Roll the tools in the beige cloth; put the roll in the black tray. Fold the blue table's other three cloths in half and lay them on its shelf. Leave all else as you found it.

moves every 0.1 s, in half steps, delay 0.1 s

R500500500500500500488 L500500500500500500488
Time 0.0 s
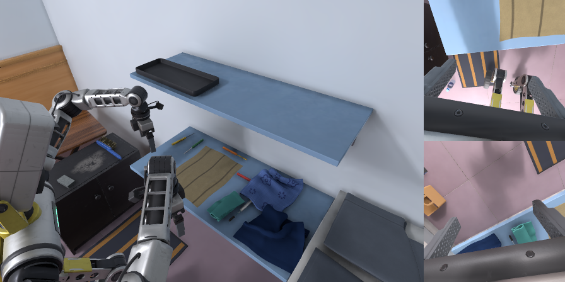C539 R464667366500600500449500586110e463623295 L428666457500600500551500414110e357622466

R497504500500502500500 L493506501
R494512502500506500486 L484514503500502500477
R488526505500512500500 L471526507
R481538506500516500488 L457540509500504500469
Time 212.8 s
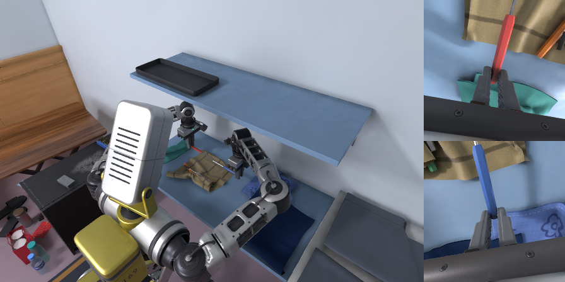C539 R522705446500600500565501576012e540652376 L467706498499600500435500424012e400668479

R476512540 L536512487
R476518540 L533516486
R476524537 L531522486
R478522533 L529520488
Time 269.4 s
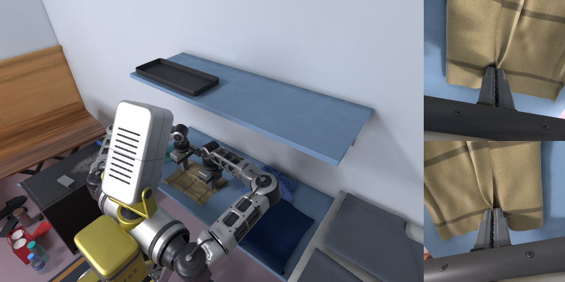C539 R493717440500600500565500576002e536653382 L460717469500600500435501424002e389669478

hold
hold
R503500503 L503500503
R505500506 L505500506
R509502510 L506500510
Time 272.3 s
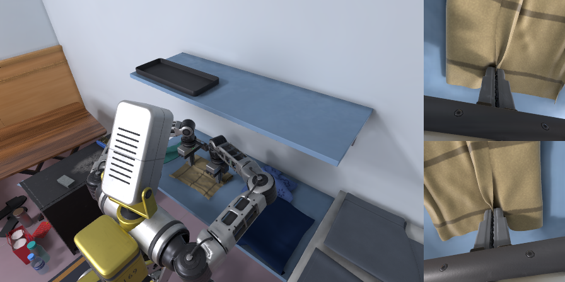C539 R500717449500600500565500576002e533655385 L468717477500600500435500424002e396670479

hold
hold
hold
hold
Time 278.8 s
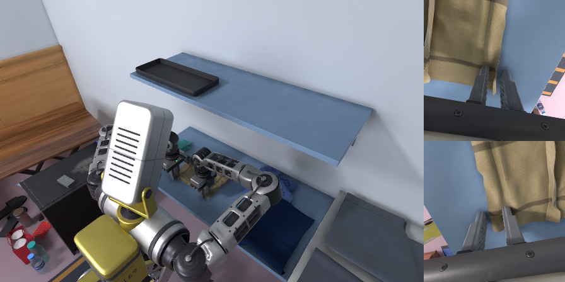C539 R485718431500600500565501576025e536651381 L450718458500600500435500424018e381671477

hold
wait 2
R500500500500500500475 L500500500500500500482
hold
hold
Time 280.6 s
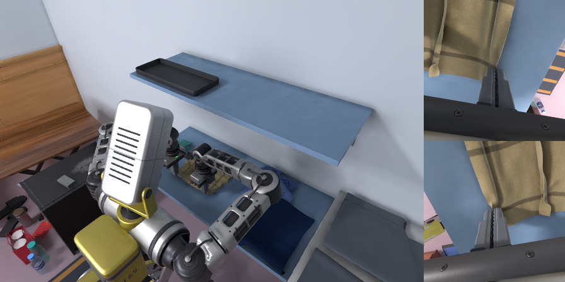C539 R485713432500600500565500576002e536649381 L451712458500600500435500424002e382668477

R505476506499502501500e499494499 L505476506
R505476506496502501500 L507476507499500501500
R505476506497500503500 L507476507496500504500
R507478507497500503500 L508476509496500504500
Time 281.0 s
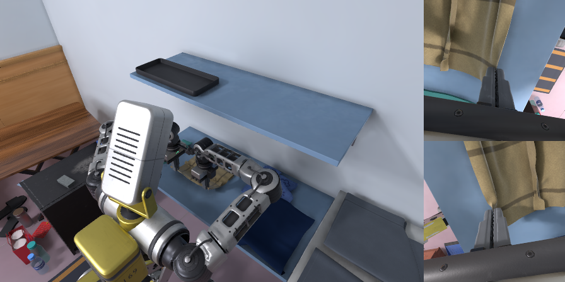C539 R487707433499600498565502576002e535647380 L452707460499600499435498424002e384666478

R508478509496500504500 L508476509496500504500
R507478507496500504500 L507478507496500504500
R507480507496500504500 L507480507497500503500
R507482507497500503500 L507480507497500503500
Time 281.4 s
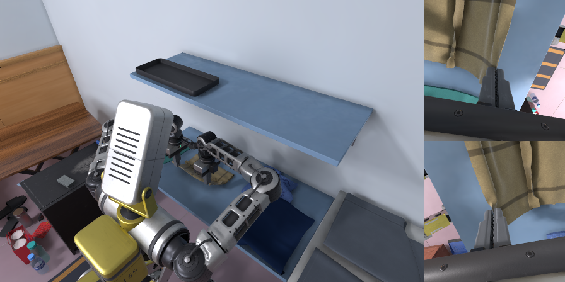C539 R488702435496600495565506576002e535646380 L454702462496600495435494424002e387664478

R504482507496500504500 L508480509496500504500e513480499
R505482506496500504500 L508482509496500504500e510478499
R507482507496500504500 L508482509496500504500e510480499
R505484506497500503500 L507484507496500504500e507482499
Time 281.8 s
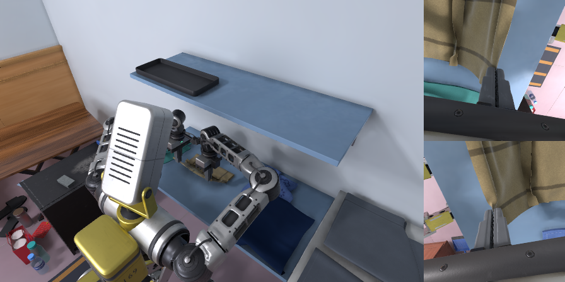C539 R489698436493599492565511575002e534646381 L455697464493599492435490425002e389660478

R505488506496500501500 L507486507497500503500e509482498
R504490504497500503500 L505488506499500501500e506484498
R503492503 L503494503499500501500e503484497
R501496501 L501498501e501492499
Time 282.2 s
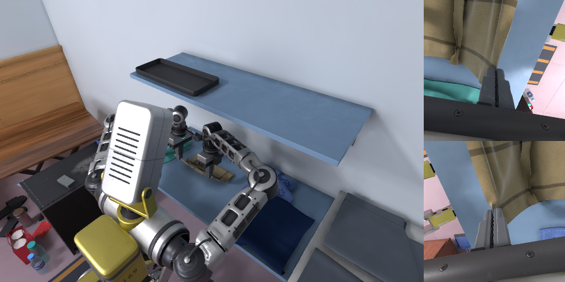C539 R490696437491599490565514575002e533645382 L457694465491599490435487425002e391656478

hold
hold
hold
hold
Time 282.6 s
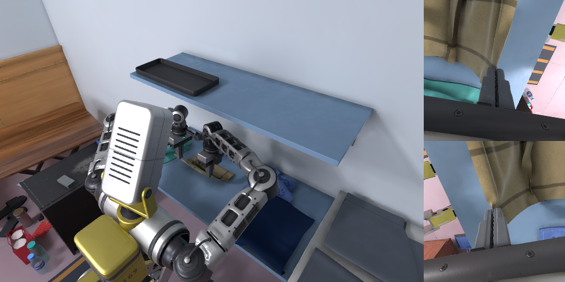C539 R490695437491599490565514575002e533645382 L457694465491599490435486425002e391655477

hold
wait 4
R500498500499500501500 L500498500499500501500
R500496500497500503500 L500496500497500503500
R500494500496500504500 L500492500497500503500
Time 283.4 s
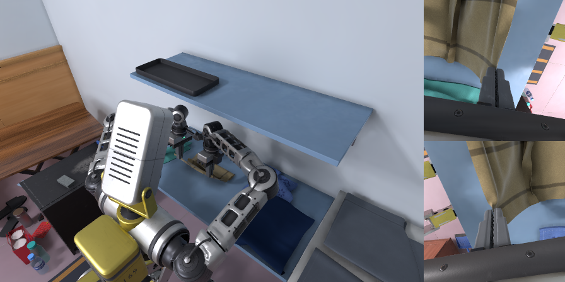C539 R491695437490599489565515575002e533645382 L457694465491599489435485425002e392655477

R500492500496500504500 L500490500496500504500e506486498
R500490500494500502500 L500490500496500504500e504480496
R501490499494500502500 L500492500496500504500e503486497
R500492500497500503500 L500494500496500504500
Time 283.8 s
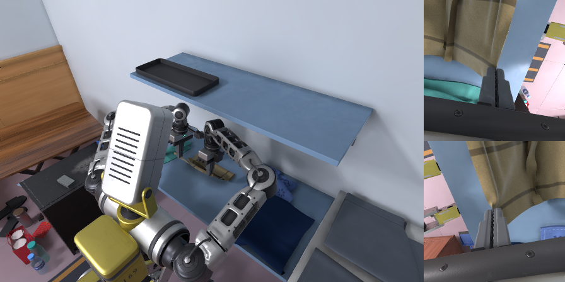C539 R491693438488598485564519574002e532645383 L457692465488598486436481426002e393653477

R500496500497500503500 L500496500
L500498500
hold
hold
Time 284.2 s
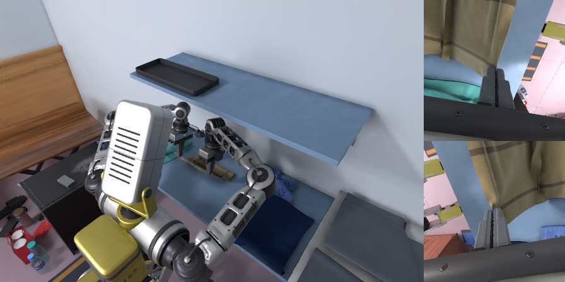C539 R491692437487598484564521574002e532645383 L457691465486598484436479426002e394652477

hold
hold
hold
hold
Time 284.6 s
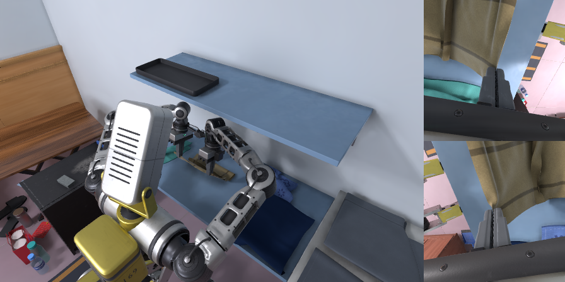C539 R491692437487598484564521574002e532645383 L457691465486598484436479426002e394652477

R503498503 L504500504
R507498507501500499500 L509500510e503488497
R512498513503500497500 L516500518501500499500e506478495
R519496518506500498500 L521498524504500496500
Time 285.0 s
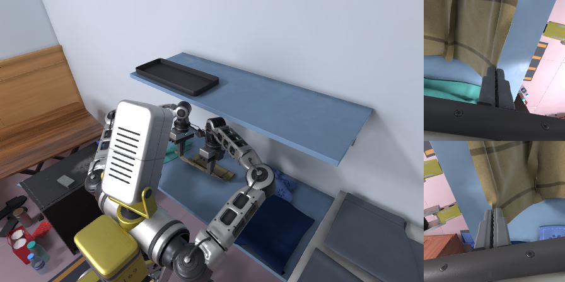C539 R492692439487598484564520574002e531645383 L458691467487598484436479426002e394651477

R520496522506500498500 L522498528504500496500
R521496524504500496500 L525500528504500496500
R521498524504500496500 L525500528504498496500
R520500522504500496500 L524502527504500496500
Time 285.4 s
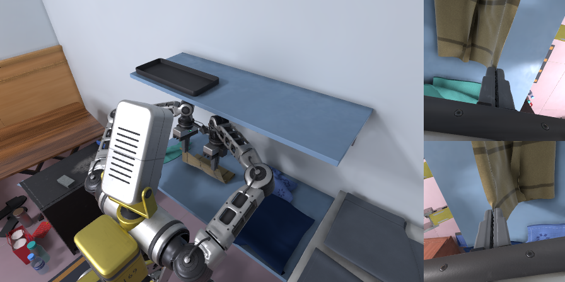C539 R496691444490599488564516575002e530645384 L463691473489599488436484425002e398649476

R521502524504500496500 L523504525504500496500
R521504527504500496500 L521504527504500496500
R521506527504500496500 L522506528504500496500
R524508527506500495500 L523508525504500496500
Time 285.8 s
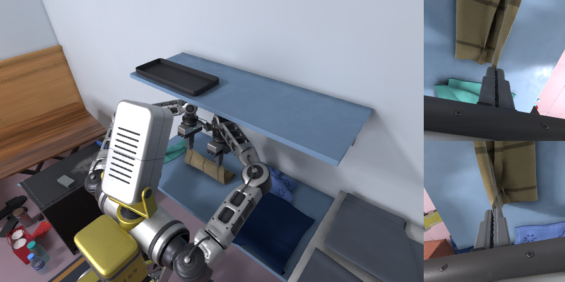C539 R501692449492599491565511575002e529645386 L468692479492599491435488425002e402649476

R524508527506500495500 L523508525506500495500
R524508527504500496500 L523508525506500495500
R520510525504500496500 L520508525506500495500e511496498
R521510524506500495500 L520510522504500496500
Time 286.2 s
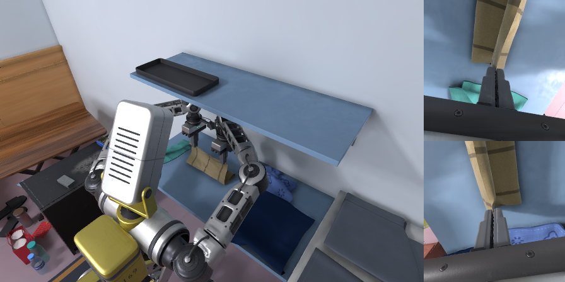C539 R506694455496600495565507576002e527647388 L473694485496600494435493424002e405650476

R520510522506500495500 L520510522504500496500
R518512524504500496500 L520514522506500498500
R517514522504500496500 L520514522504500496500
R519516521504500496500 L519516521504500496500
